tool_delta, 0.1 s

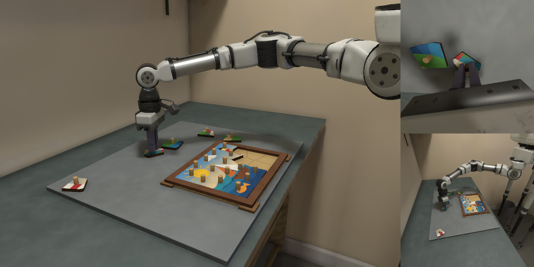R -153 354 833, 0 100 1, -23 1 -97, 10. Base. Camera 390, -1 35 94, 100 1 0

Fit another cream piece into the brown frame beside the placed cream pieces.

R500500497500500500490
